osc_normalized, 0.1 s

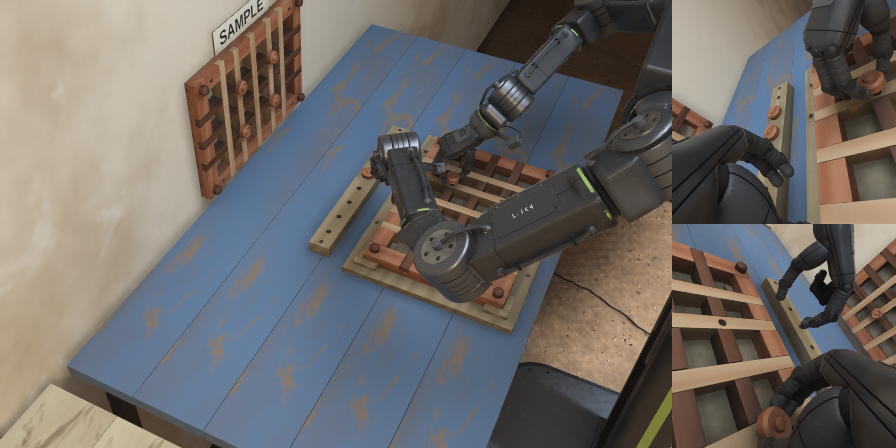R 417 -100 65, 0 0 -100, 83 56 0, 24, tips 13 20 105, 20 56 105, 6 57 105, -9 36 47, -18 35 43. L 503 19 87, 0 0 -100, -50 87 0, 39, tips 13 -14 105, 19 -65 105, 5 -65 105, -8 -34 55, -18 -33 50. Base. Camera 119 1073 1102, 31 -64 -71, -89 -45 1

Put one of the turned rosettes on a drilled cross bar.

[-0.001, -0.001, -0.009, 0.000, 0.000, 0.000, 0.78, 0.000, 0.000, 0.000, 0.000, 0.000, 0.000, 0.000, 0.000, 0.000, 0.000, 0.000, 0.000, 0.000, 0.000, 0.000, 0.000, 0.000, 0.000, 0.000, 0.000, 0.000, 0.03, 0.000, 0.000, 0.000, 0.000, 0.000, 0.000, 0.000, 0.000, 0.000, 0.000, 0.000, 0.000, 0.000, 0.000, 0.000, 0.000, 0.000, 0.000]
